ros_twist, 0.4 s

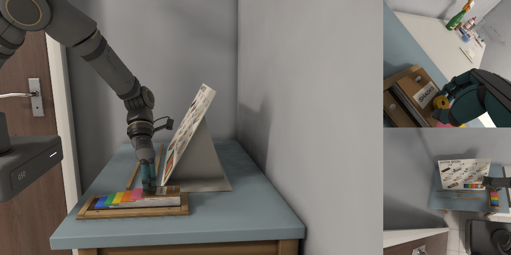R 450 -16 836, 0 0 -100, 12 -99 0, 19, tips 12 23 105, 20 55 106, 5 54 105. Base. Camera 533 -649 1101, 3 98 -20, 100 -4 -3

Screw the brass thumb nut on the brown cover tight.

twist: {linear: {x: 0.003, y: 0.000, z: 0.001}, angular: {x: 0.00, y: 0.00, z: 1.85}}
gripper: {position: 0.027}
thumb: {thumb_x: 0.001, thumb_y: -0.016, thumb_z: 0.001}
index: {index_x: 0.000, index_y: 0.014, index_z: 0.001}
middle: {middle_x: 0.000, middle_y: 0.016, middle_z: 0.001}
cmd_vel: {linear: {x: 0.000, y: 0.000}, angular: {z: 0.000}}
